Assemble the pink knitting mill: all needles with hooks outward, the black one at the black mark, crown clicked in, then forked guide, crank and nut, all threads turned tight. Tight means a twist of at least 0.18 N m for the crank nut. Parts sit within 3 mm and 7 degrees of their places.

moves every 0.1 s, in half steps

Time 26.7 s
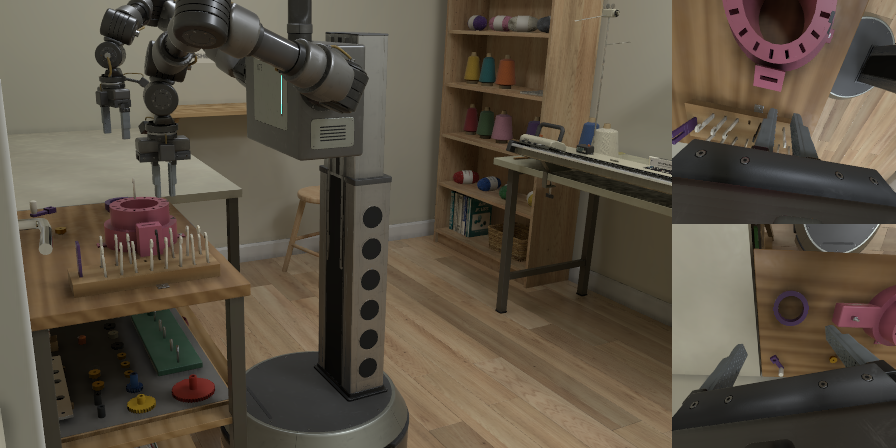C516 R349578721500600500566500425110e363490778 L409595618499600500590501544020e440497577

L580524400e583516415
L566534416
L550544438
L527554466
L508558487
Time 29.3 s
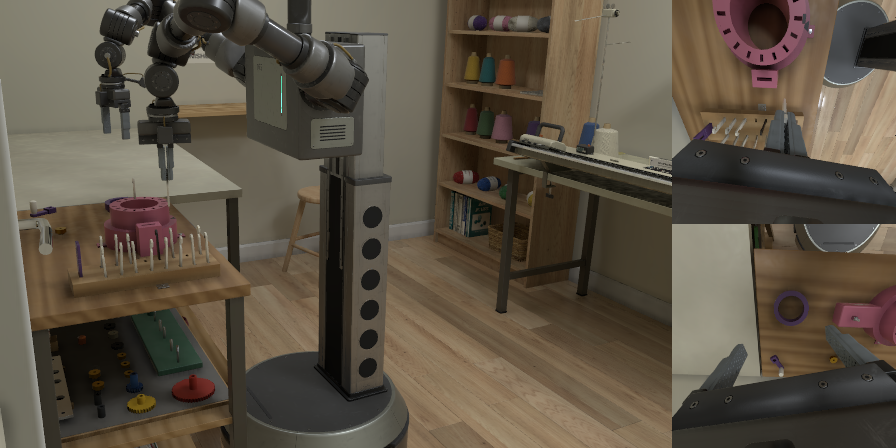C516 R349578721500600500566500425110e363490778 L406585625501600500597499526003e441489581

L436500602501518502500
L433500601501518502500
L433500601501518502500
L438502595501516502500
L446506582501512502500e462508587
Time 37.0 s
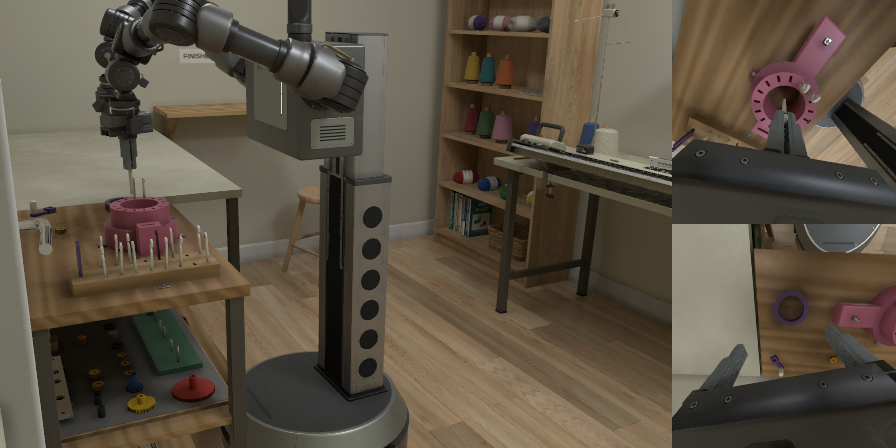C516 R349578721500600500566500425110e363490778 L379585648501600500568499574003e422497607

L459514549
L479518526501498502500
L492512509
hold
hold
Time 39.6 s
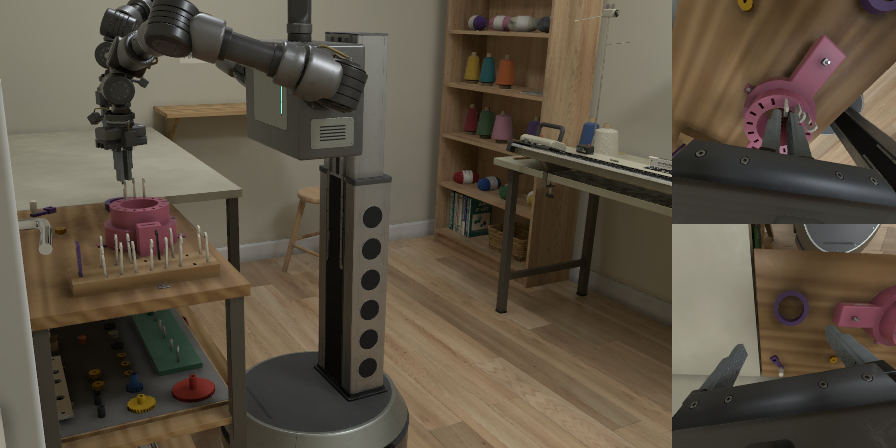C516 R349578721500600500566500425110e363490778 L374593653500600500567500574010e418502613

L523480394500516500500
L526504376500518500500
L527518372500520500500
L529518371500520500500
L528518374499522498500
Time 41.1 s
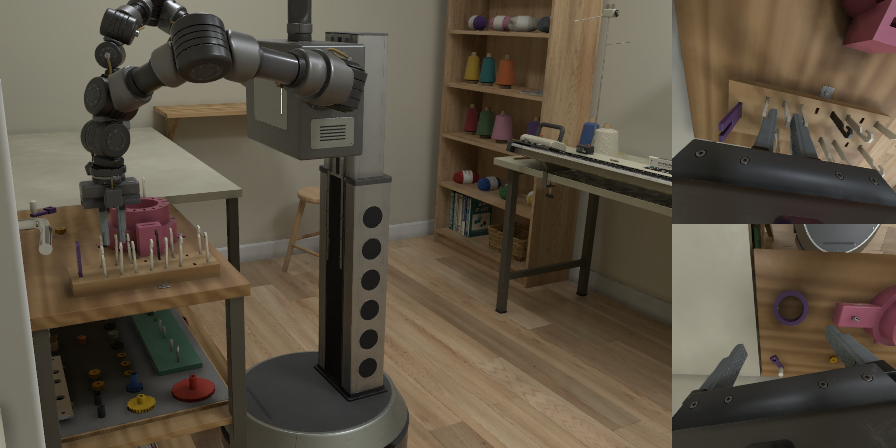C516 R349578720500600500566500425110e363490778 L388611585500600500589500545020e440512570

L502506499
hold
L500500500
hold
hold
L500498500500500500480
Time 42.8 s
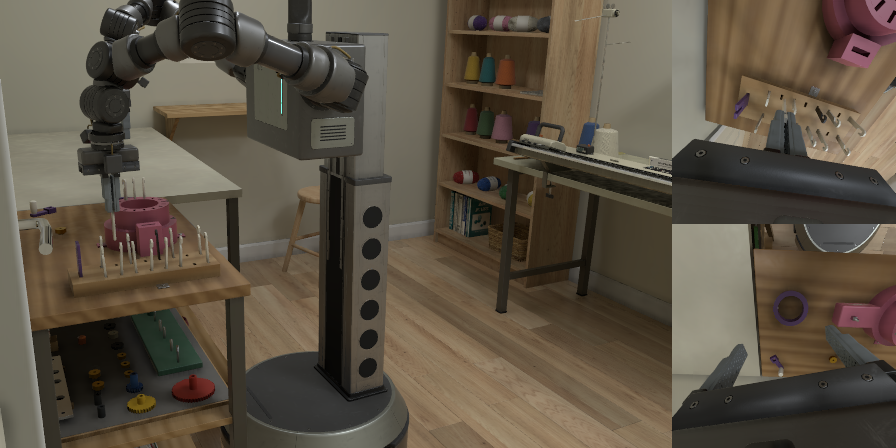C516 R350578720500600500566500425110e363490778 L387592590499600500584500555003e443501571

L471438601499460498500
L466466618499458498500
L464484626500458500500
L465496630500458500500
L467500630502456499500e445496591
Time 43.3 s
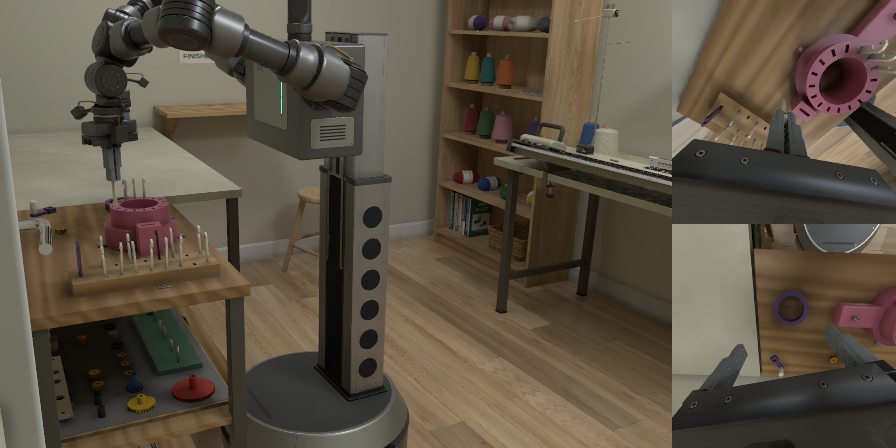C516 R349578720500600500566500425110e363490778 L379585621500600500557500582003e430498588

L467502630502456499500e451490597
L467500621501462502500
L468504613501468502500
L476510585500478500500
L485516553
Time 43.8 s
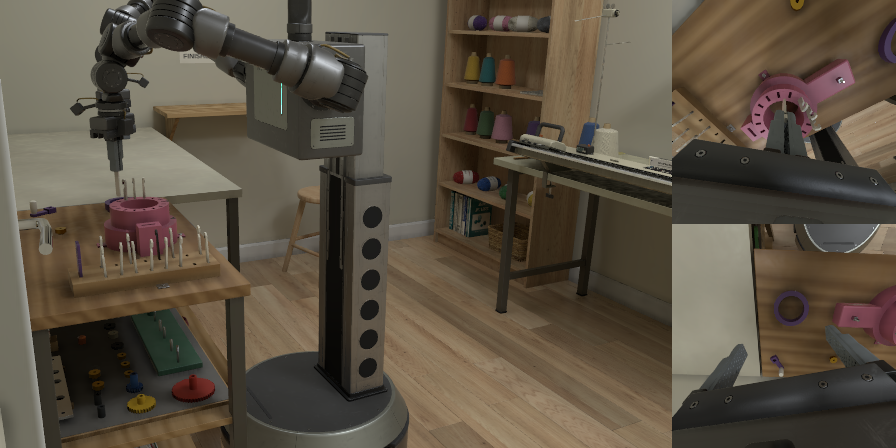C516 R349578721500600500566500425110e363490778 L371587649501600500532500595003e419500611

L493514525
L498508507
hold
hold
L502500499
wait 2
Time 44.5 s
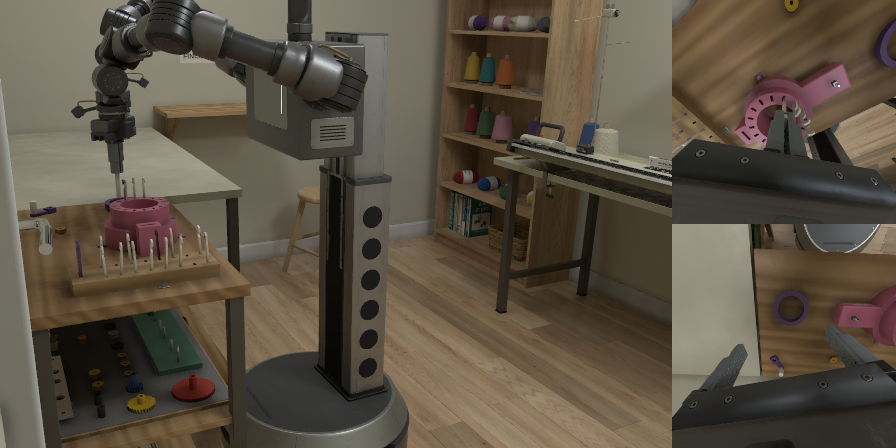C516 R349578721500600500566500425110e363490778 L371588651500600500532500595003e418501614

L500506500
L499514498
L500520500
L500524500
L500532500
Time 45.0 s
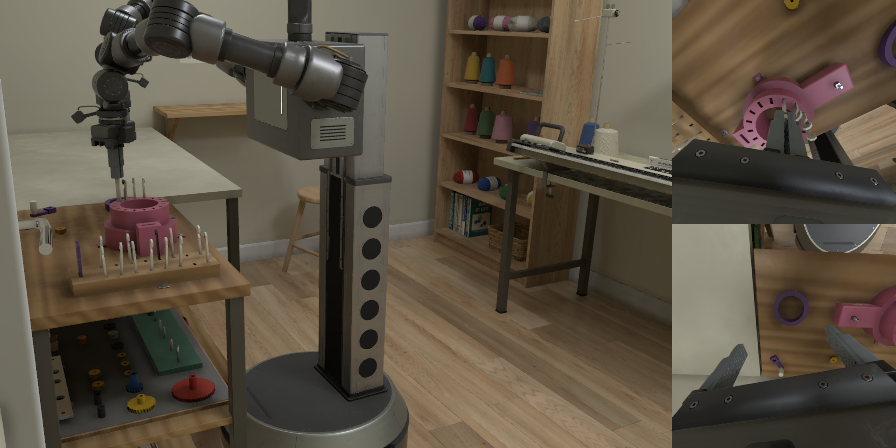C516 R349578720500600500566500425110e363490778 L371592651500600500532500595003e417504614

L502538499
L502532499
L500524500
L500512500
L500504500500500500510
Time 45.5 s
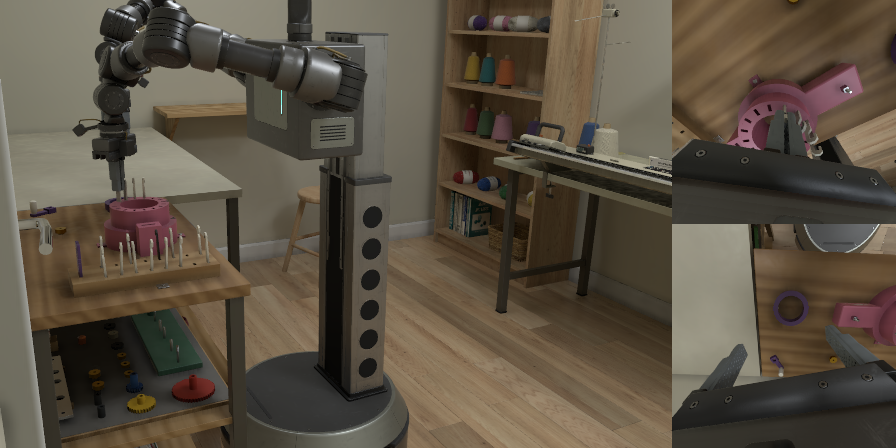C516 R349578720500600500566500425110e363490778 L371599651500600500532500595003e415509614

L500500500501500502507
hold
L500500500500500500500
L500496500
L500480500
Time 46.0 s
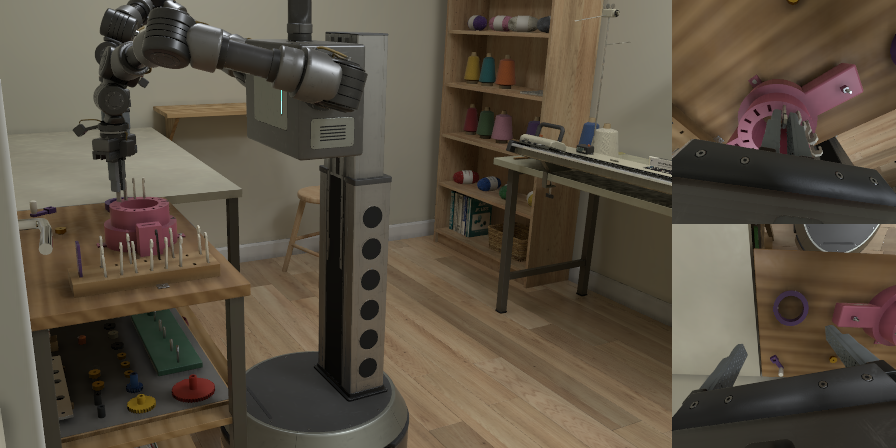C516 R349578720500600500566500425110e363490778 L371599651500600500532500595010e415508613

L505462496500502500500
L523452474500510500500
L546454446500518500510
L565478421500530500500
L580502406500538500500
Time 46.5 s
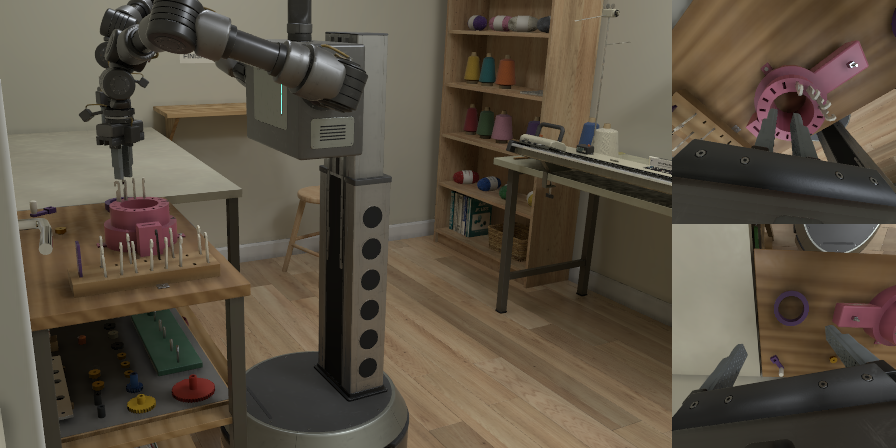C516 R349578721500600500566500425110e363490778 L379590641499600500544500590020e422500602

L585518402499542498500e560488397
L583520405501544497500e566490402
L583518405499544498500
L583518405500542500500
L585522402500542500500
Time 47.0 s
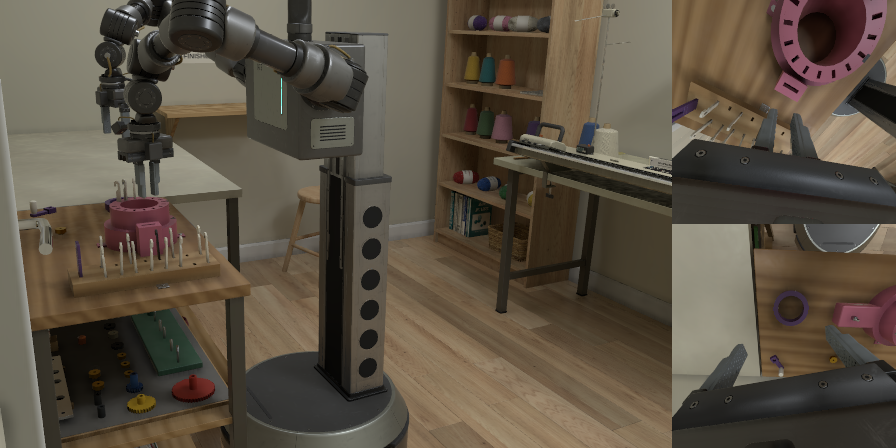C516 R349578721500600500566500425110e363490778 L400594616500600500575500566020e439499576

L580526408500540500500
L565536425499534498500
L548546445499526498500
L526554471e512532479
L507556489
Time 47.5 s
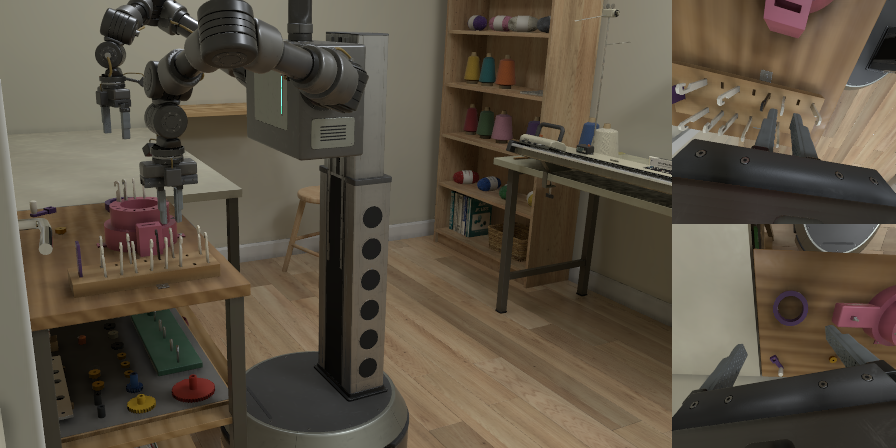C516 R350578720500600500566500425110e363490778 L415603599500600500589500545020e453505561

L500548500
L500534500500500500500
L500516500
hold
hold
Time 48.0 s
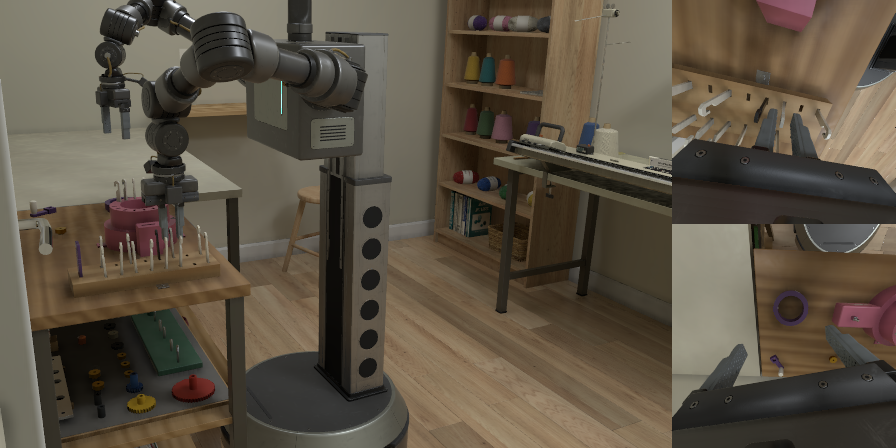C516 R349578720500600500566500425110e363490778 L415612598500600500590500544020e451511561

hold
hold
L500500500500500500480
hold
hold
hold
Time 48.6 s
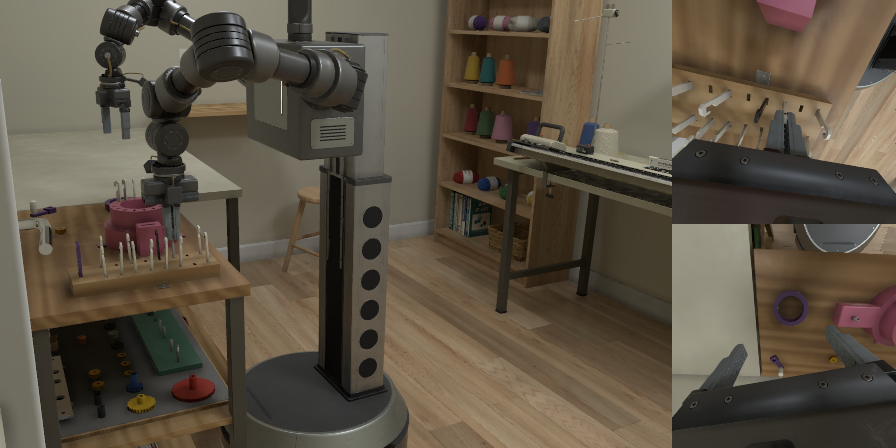C516 R349578720500600500566500425110e363490778 L415612598500600500590500544003e451511561

L500496500
L500480500
L501456502500502500500
L500420506500508500500
L495396516500518500500
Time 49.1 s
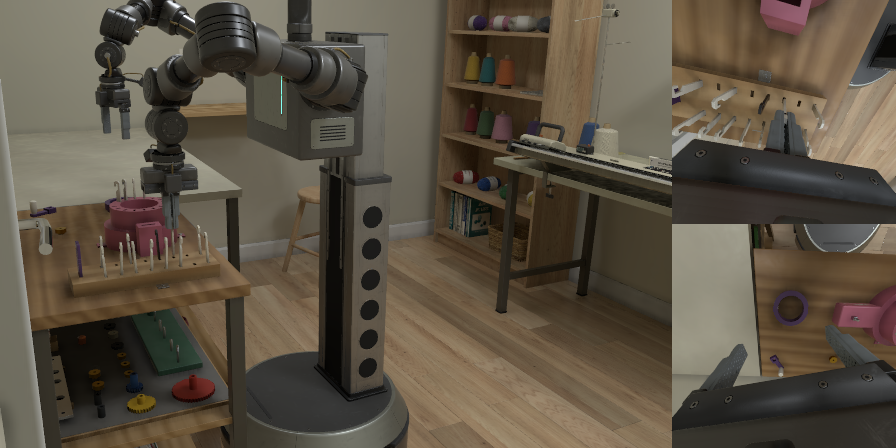C516 R349578720500600500566500425110e363490778 L415604599500600500591500542003e453504561

L480398548500530500500e492422542
L466418580499538498500e462432564
L453448605499542498500e435454579
L449476617500542500500e424476585
L448492621500544500500e420488592
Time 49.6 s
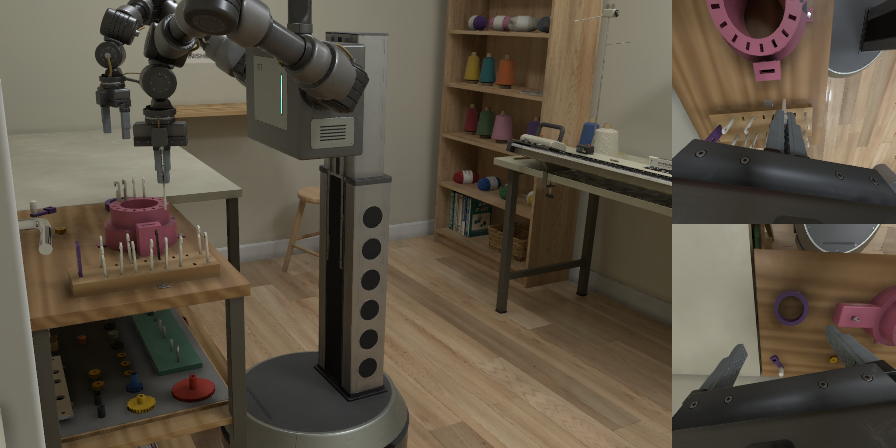C516 R349578721500600500566500425110e363490778 L407586616500600500599500515003e443490578

L449498619500544500500e425496595
L447500619503542501500e431498601
L449500619503540501500e440500603
L453504611500536500500
L459508597500528500500
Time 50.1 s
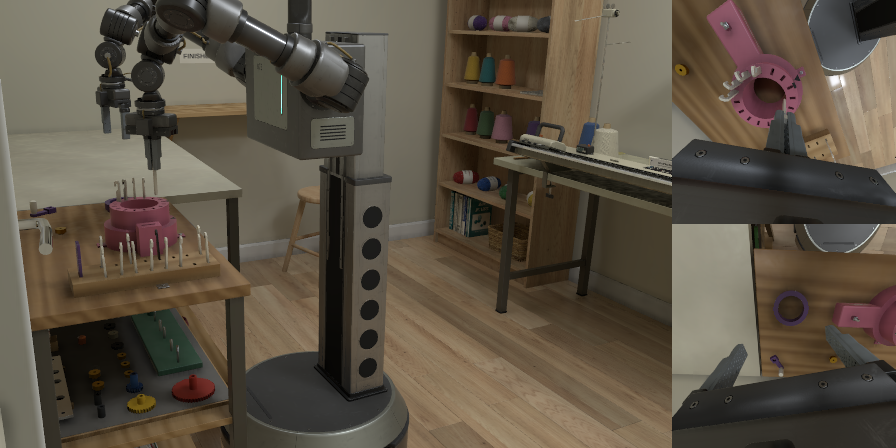C516 R349578721500600500566500425110e363490778 L393586650501600500597499474003e426489605

L472512565
L485516534501504502500
L495512510
hold
L500500500
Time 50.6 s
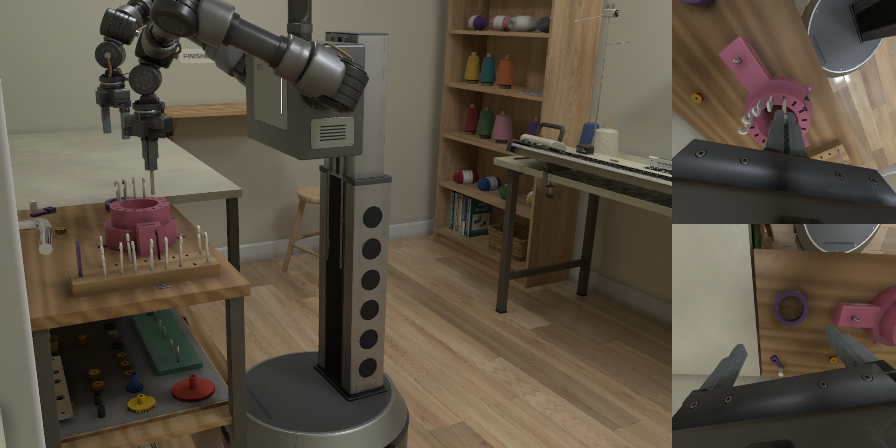C516 R349578720500600500566500425110e363490778 L389588660500600500595500468003e422492614

hold
hold
hold
L502506499
L502514499
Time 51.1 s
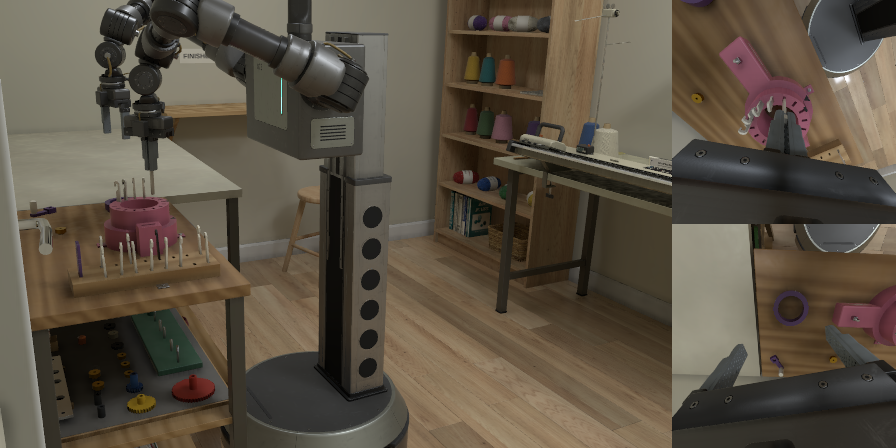C516 R349578720500600500566500425110e363490778 L389589660500600500595500468003e421492614

L500520500
L500524500
L499532498
L500538500
L500534500
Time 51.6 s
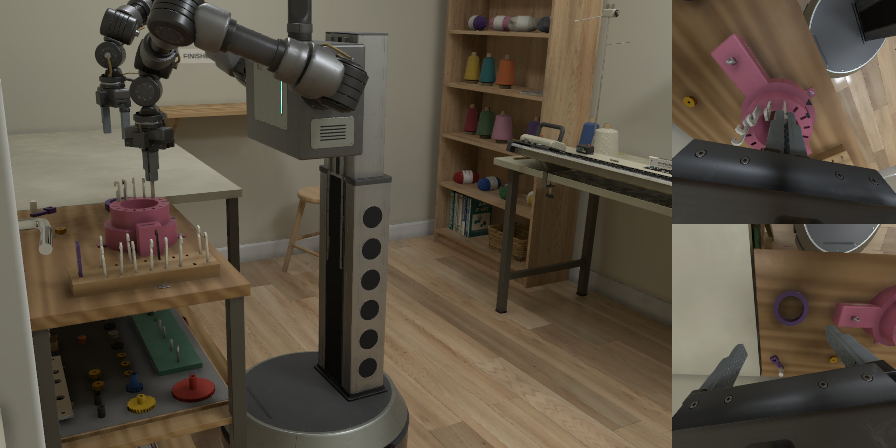C516 R349578721500600500566500425110e363490778 L389596660500600500595500468003e419498614

L500522500
L502512499
L502504499500500500510
L500500500500500500507
hold
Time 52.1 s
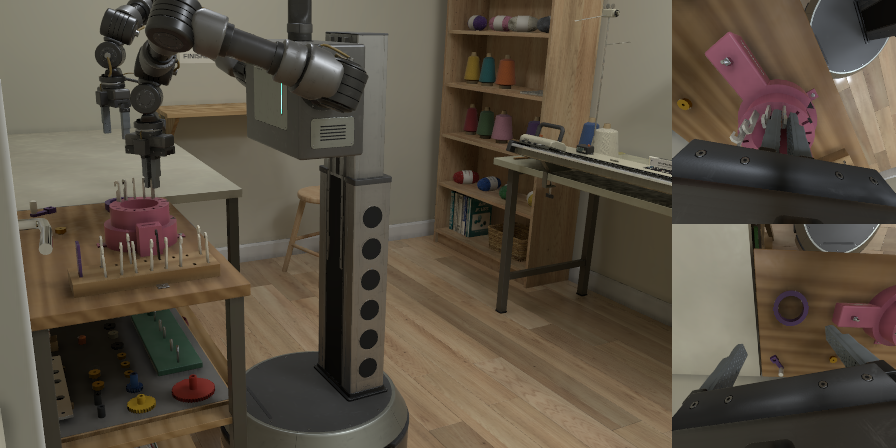C516 R349578720500600500566500425110e363490778 L389599660500600500595500468013e418500614

hold
L502496499
L502480499
L505462494
L520450471500492500500
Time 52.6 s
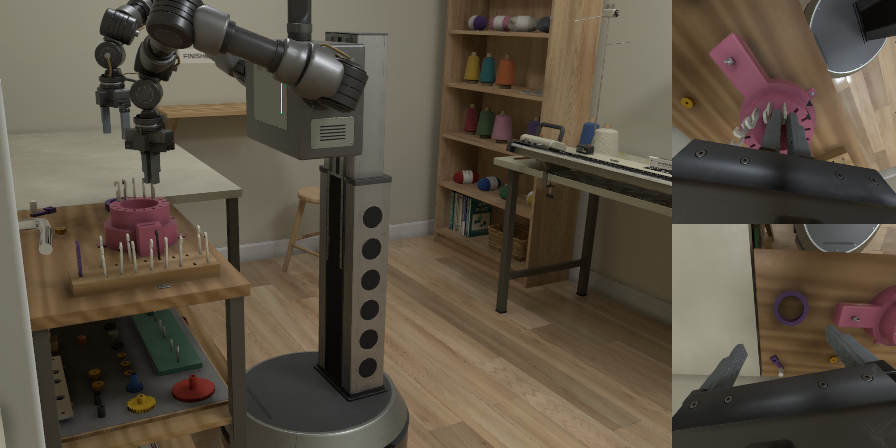C516 R349578720500600500566500425110e363490778 L389595659500600500595500468010e419497613

L538452442500484500510
L559476414502474499500
L569500399502468499500
L573516393500464500500e556502399
L573516393499464498500e564502402
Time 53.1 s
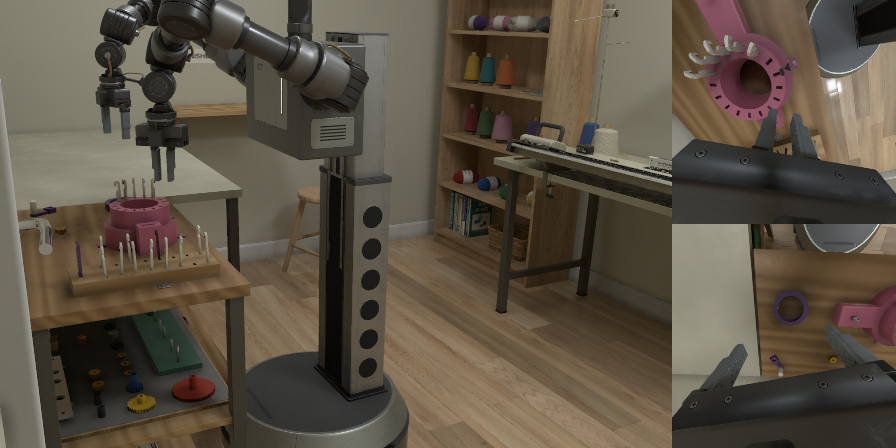C516 R349578720500600500566500425110e363490778 L403591638499600500600501491020e431493590

L572514396499464498500e571506405
L572514396500464500500e578512407
L574516395500464500500
L575518393499464498500
L572520396499464498500
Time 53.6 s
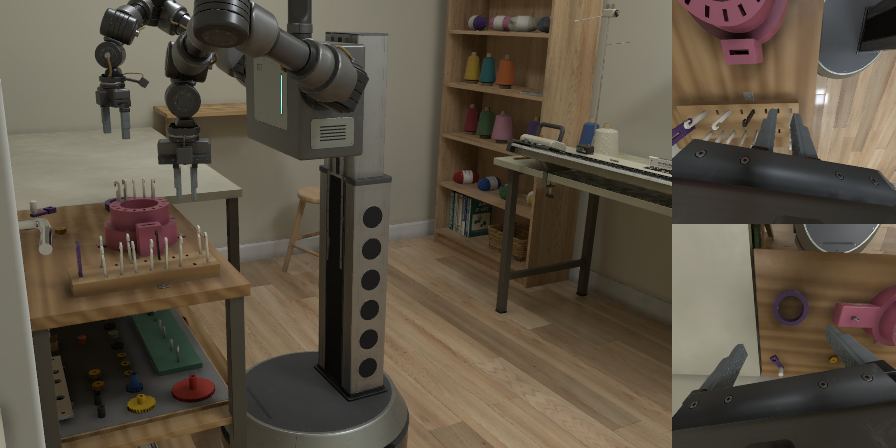C516 R349578720500600500566500425110e363490778 L422595610500600501597500523020e453496565

L569522401499466498500e599524429
L558534417498472501500e581530445
L542544441498480501500
L521554468499490498500
L507556487499496498500
